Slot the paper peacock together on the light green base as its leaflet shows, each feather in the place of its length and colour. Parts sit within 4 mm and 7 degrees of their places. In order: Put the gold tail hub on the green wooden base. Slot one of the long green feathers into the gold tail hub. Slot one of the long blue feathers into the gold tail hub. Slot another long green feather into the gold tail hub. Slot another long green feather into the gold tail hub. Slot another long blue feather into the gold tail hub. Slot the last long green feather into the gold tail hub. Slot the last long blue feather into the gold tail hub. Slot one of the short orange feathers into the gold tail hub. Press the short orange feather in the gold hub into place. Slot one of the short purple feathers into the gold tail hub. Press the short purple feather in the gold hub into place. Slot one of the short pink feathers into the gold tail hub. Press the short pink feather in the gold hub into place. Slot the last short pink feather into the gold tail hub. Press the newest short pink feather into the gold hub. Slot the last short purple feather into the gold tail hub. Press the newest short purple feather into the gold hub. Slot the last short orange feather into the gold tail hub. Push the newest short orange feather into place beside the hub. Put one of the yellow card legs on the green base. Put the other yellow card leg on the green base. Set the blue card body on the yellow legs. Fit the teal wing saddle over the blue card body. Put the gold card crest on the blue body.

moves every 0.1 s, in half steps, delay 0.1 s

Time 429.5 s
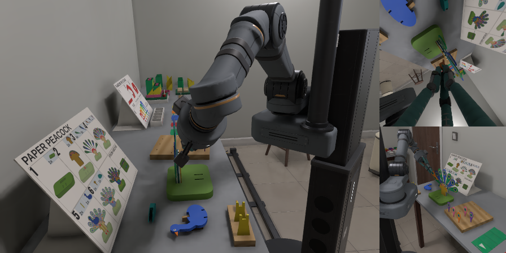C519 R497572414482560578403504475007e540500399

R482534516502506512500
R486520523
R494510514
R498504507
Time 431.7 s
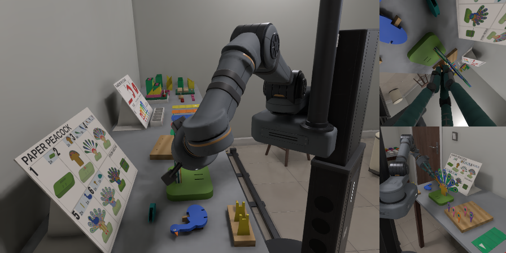C519 R493582417481556581402492483007e536507397

hold
R501502502
hold
hold
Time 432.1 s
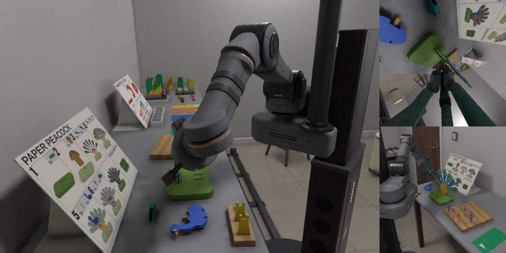C519 R493582418481556581402492483007e535507397

hold
R490502503499508496500
R483504505499514490500
R484506509500512492500
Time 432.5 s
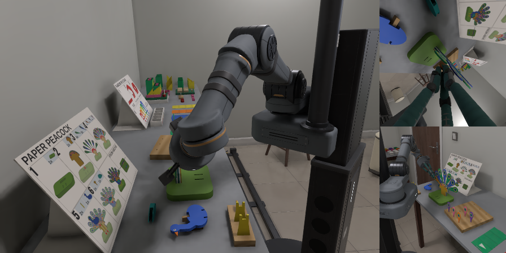C519 R492582418486556581401494487007e534508397

R492506509501508496506
hold
hold
hold
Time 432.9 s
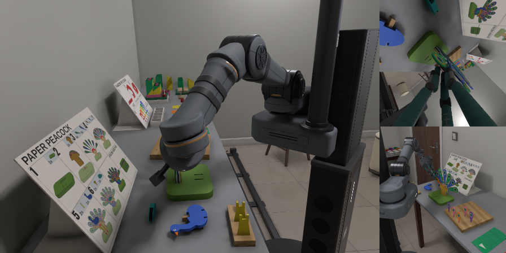C519 R491583419492557582400497492014e530512398

R499498498
R501494491498498501500
R501490483499494503500
R505488484500492506500
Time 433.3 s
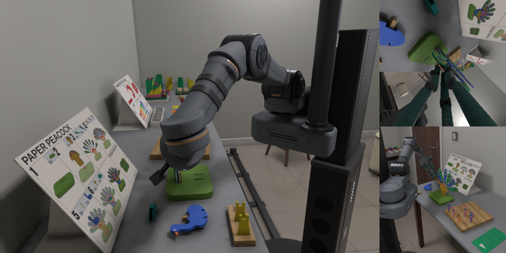C519 R491582418491557581400497491014e530512398

R510492486499490509500
R521508485499488509500
R529522487500490506500
R518516497501494504500
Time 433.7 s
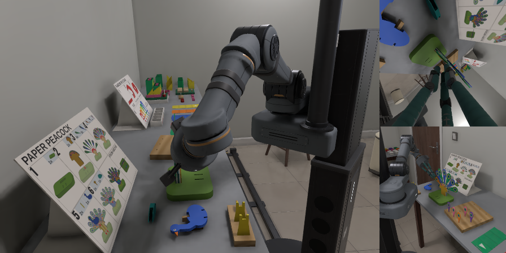C519 R494583415481557580402491483014e535508396

R500504513
R491500519
R491500519
R493500519
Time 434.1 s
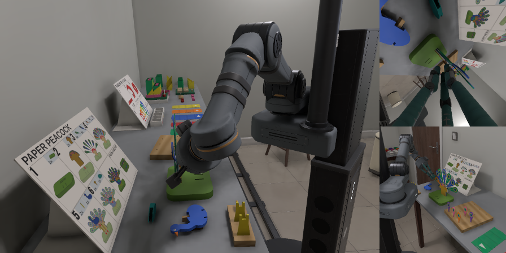C519 R494584417479556580402490481014e537507396

R493500519
R496500514
R497498509
hold
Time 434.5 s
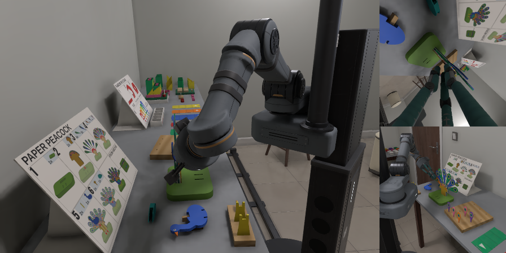C519 R493584420479556580402490481014e536505398

hold
hold
R517486493496500499503
R530472495491500499510
R530468537481502500500
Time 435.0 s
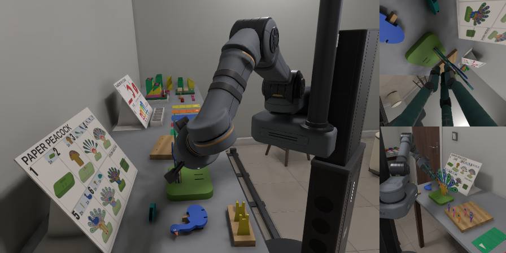C519 R494583420479557579402490481014e537503399

R524476589470506499506
R521490619463508495500
R524504623461508495500
R526514618463508495500e527434634
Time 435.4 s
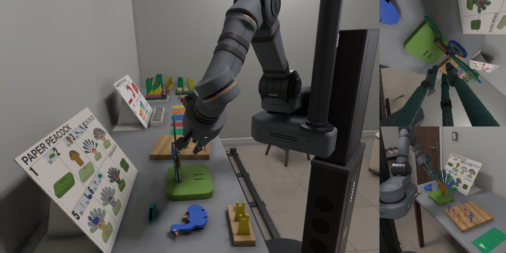C519 R500578436481573566402488486026e541483419

R526520618462510493500
R524520618462510493500
R521520613465508494500
R514514579475506495500
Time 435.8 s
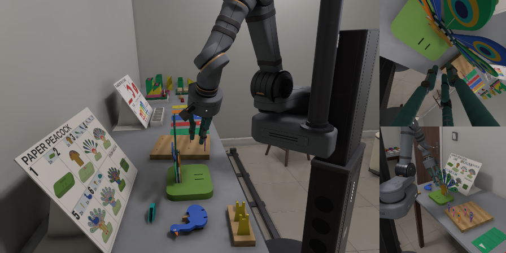C519 R506582465489591540401489497026e549469455

R507506542486504496500e511496534
R504504526491502497500e512498498
R506504525493502498500e512500492
R507504529493502498500e509500501
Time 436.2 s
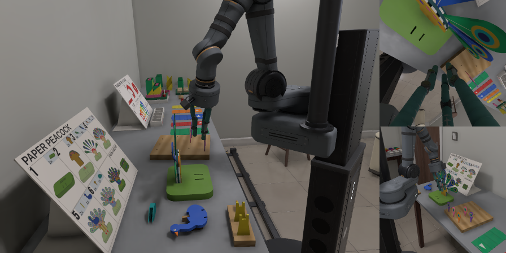C519 R508584474492595529400491500026e552469460

R508504531493502498500e502500508
R505504530491502499500e499500511
R505504530491502499500e498500515
R511508555484504497500e490500537
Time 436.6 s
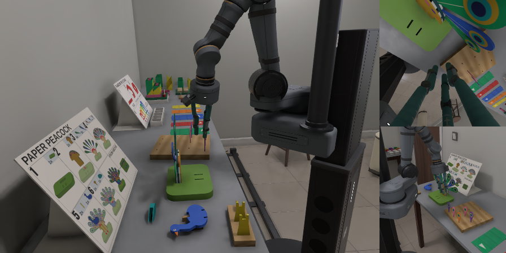C519 R509585481493597523400493502026e553469461

R516512585473508494500e479502565
R515510589472508492500e471504574
R513506574477504495500e472506563
R509502541487502498500e481504539
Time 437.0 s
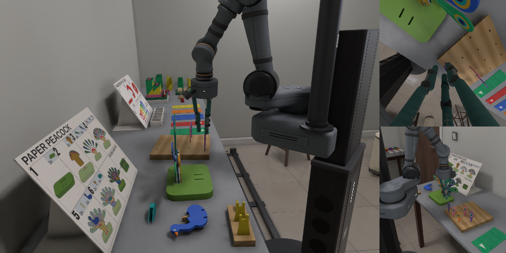C519 R512587496498600507400498509026e549469473

R505500517495500497500e491502518
R502500508e495502504
R501500504500500500500e497502497
hold
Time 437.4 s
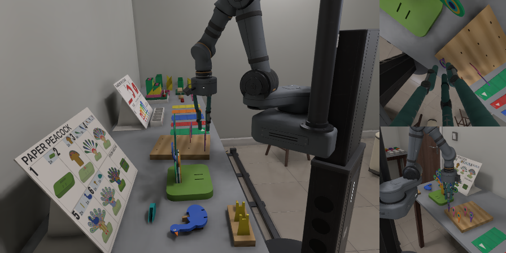C519 R513587502500600500400500510026e546470479

hold
hold
R502518499501500502497
R503534497502500506500e487508504
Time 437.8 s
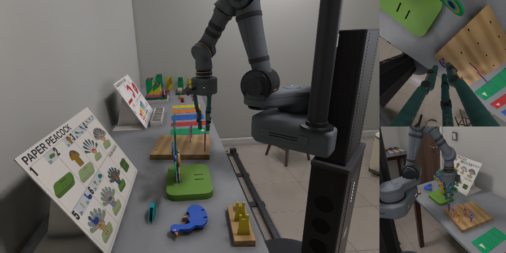C519 R513587502500600500401500510026e546470479

R501536497e482512503
R502530499e483514505
R501518502
hold
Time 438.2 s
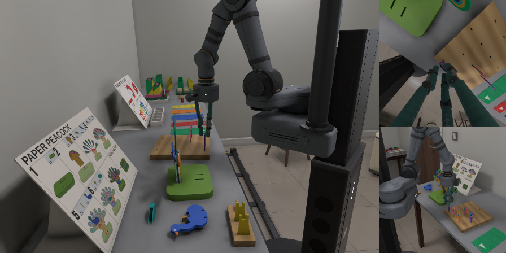C519 R514594502497600500401497510023e542472480

hold
R499500498500500500495
R499500498
hold
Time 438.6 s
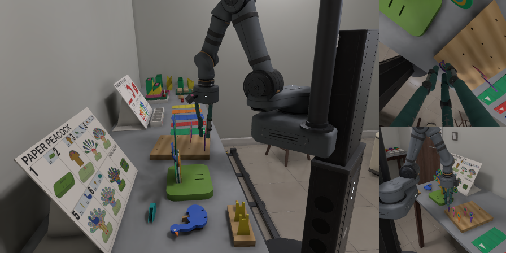C519 R514595502497600500401497510022e541472480

hold
R500500500500500500489
hold
hold
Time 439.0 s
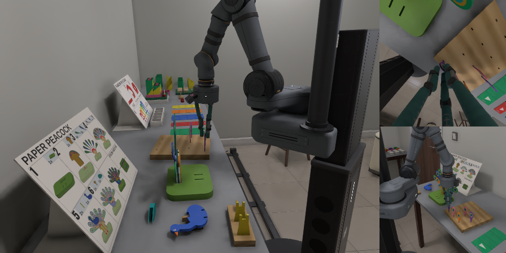C519 R514595502497600500401497510011e541472480

hold
hold
R502500499500500500497
hold
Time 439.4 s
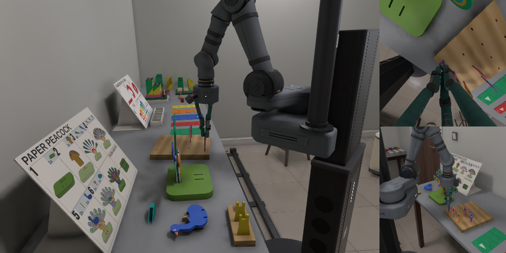C519 R514595502497600501401497510008e542472480

hold
R500500500
R500496500
R500476500
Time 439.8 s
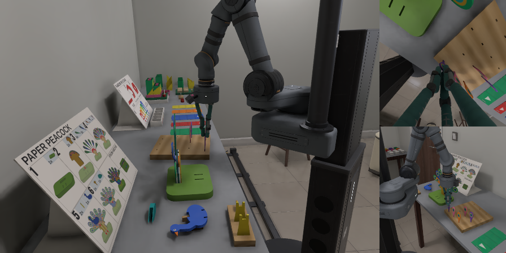C519 R514595502497600501401497510008e542472480

R498456494
R492450463507496502500e543490430
R484454428516494503500e549492403
R481458399522494504500e554492399
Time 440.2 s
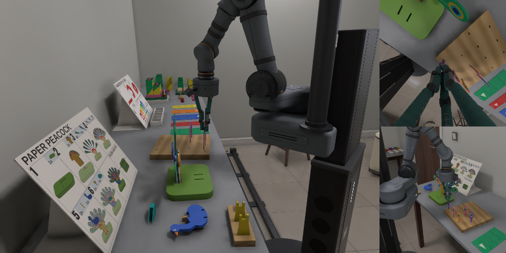C519 R513586497496600504400496508008e548470472

R477464392523494505500
R477468392522492504500
R476466390522492504500
R475466388523494505500e512500452
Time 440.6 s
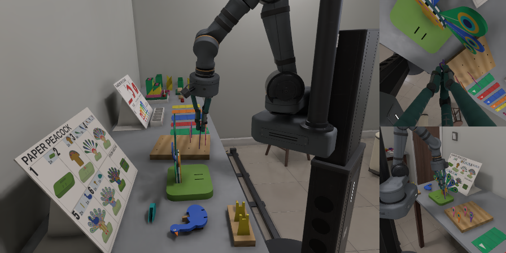C519 R508578473492597521400492501007e559469453

R475468388522494504500e494502462
R475468393522494504500e477506461
R476466390522494504500e466512452
R476466390521494502500e459518442
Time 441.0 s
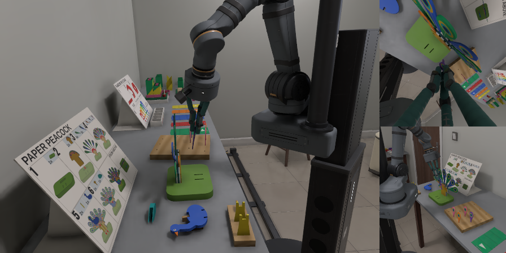C519 R503570449487592538401489494007e558470442

R477470394520494502500e457526430
R475478407519494500500e459532429
R477490426517496501500e461536435
R476510464
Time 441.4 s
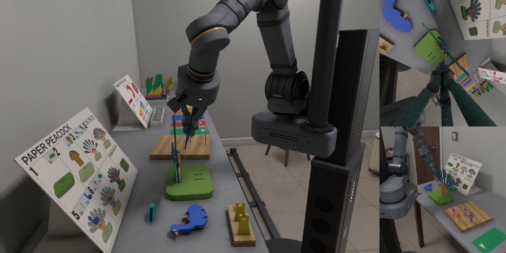C519 R498564427483584551401488488007e550476427

R479526500504498499500
R488524514
R495514512498500501500
R500508506
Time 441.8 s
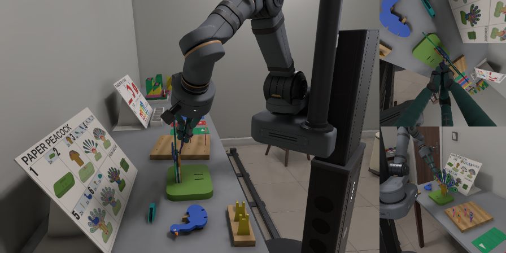C519 R494568425483582554402489486007e545480421

R499506504
R499504503
hold
hold
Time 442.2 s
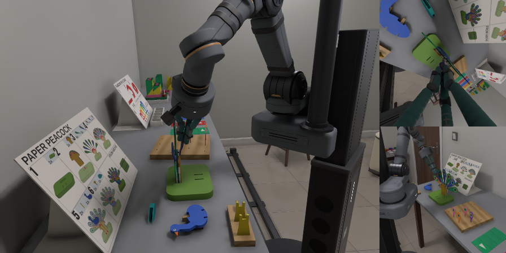C519 R494569426483583554402488487007e544480422

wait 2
R497502503
R495504506
R495506506
R497506503
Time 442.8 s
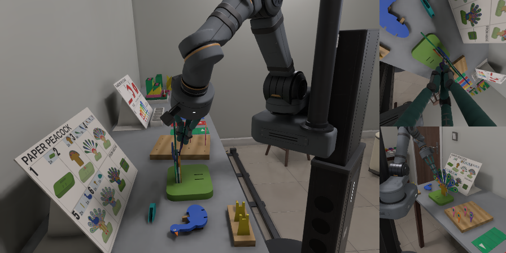C519 R493569427483583554402488487007e544480422

R497504503
R499502503
R499502503
R499504503
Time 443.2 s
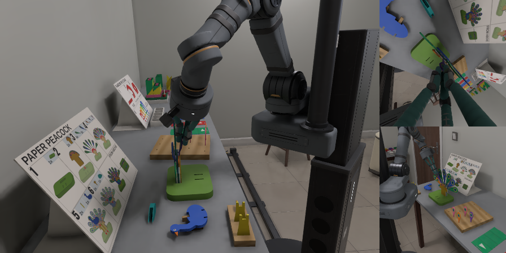C519 R493570427483583554402488487007e543480422

R499504503
R501504504
R501504504
R499504503
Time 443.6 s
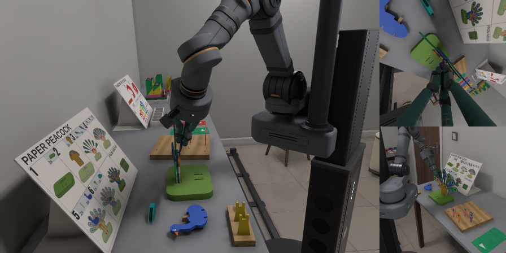C519 R493571428483583554402488487007e543480422

R499504503
R499506503
hold
hold
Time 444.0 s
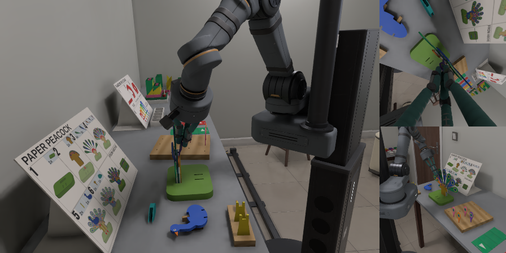C519 R493572428483583554402488487007e543480422

hold
hold
hold
R492502500500506494500
R486506502500510487500
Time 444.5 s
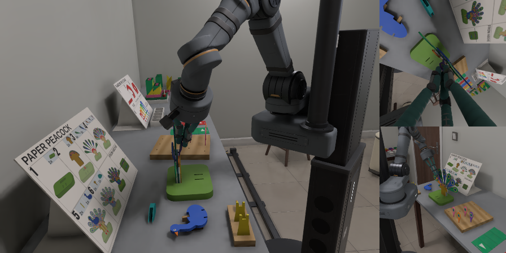C519 R493572428483583554402488487007e543480422

R486508502500508487500
R493508504500506494506
hold
R500500500500500500500
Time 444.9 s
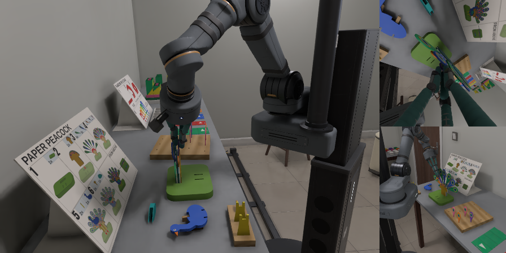C519 R491574429493583555400496493011e536484422

hold
R499498498
R501490496501498502500
R503484491499496504500
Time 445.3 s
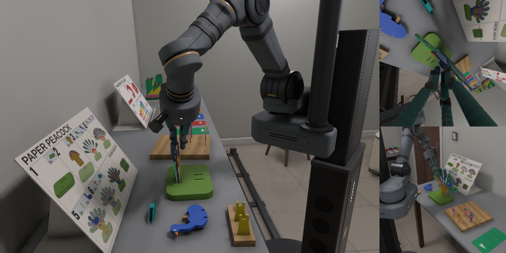C519 R490573429493583555400496493014e536484422

R505484488498496507500
R509488489499494509500
R522502483499492511500
R531514478499492511500
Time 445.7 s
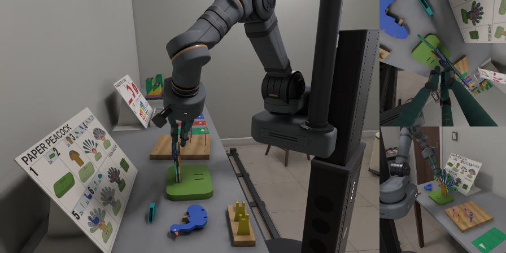C519 R491570427487583554401491490014e540482422

R518514490500496506500
R499510509
R490508520500500500500
R490508520
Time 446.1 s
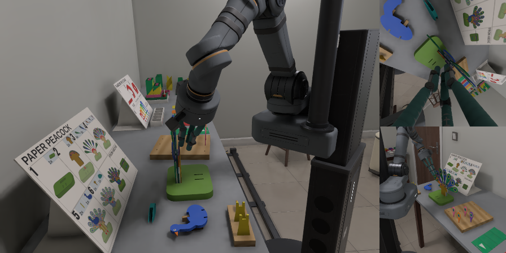C519 R495573425481583553402486486014e545480421

R495506518
R495508516
R496506514
R496502508
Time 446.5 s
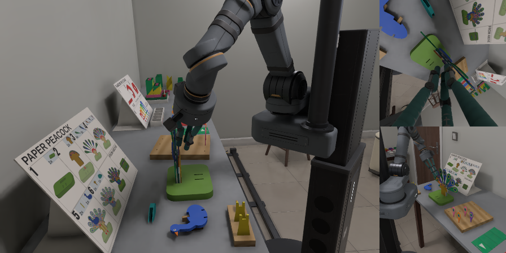C519 R494574429480583553402486486014e544480423

R499498503
hold
hold
hold
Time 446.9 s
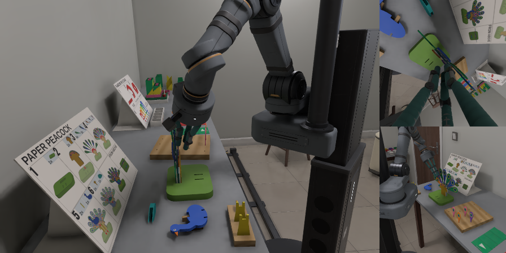C519 R493574430480583553402486486014e543480423

hold
R515484495
R527468500497502499510
R530468537489504499500
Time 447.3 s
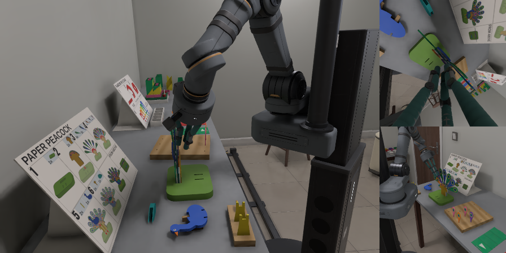C519 R494573429481583553402486486014e545479424

R526480582482504497512
R521496609480506496500
R523512612479506494500
R523522608481506493500
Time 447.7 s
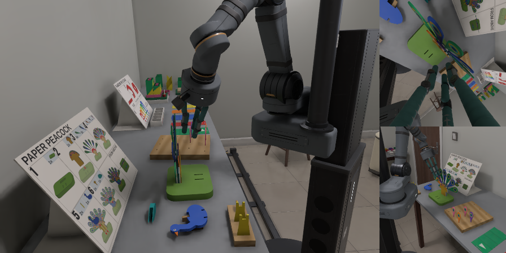C519 R500569447484589542401486491026e555470445

R523526608481508493500
R522528610481508493500e520492565
R522530610482506495500
R523530608482506495500
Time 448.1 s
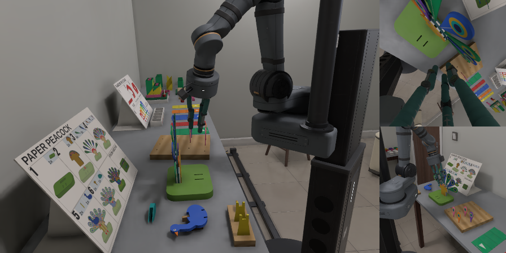C519 R505574468489595530401489497026e558468457

R523530608481508493500e488500556
R521528609481508493500e471500549
R521526609481506493500e460500552
R522524602484504495500e452504561
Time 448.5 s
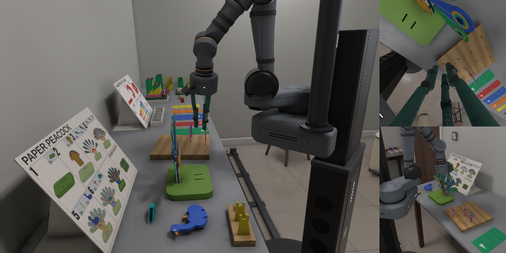C519 R510582495495599514400494505026e553468473

R519522595486504494500e453508565
R516516579488504495500e461510563
R512512559491502497500e475508554
R509506535495500497500
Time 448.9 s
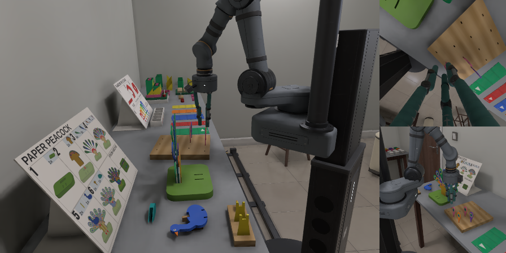C519 R514586513499600503400498509026e546469484

R503502518
R500500506
R501500502500500500500
hold
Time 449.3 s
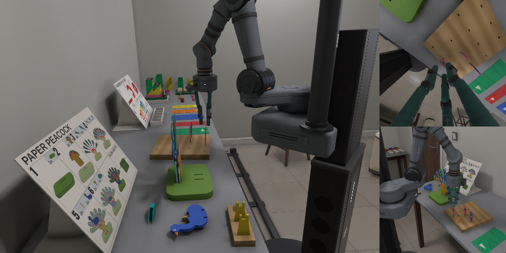C519 R515587518500600500400500509026e544470490

R500500500
hold
hold
R500518500501500502497
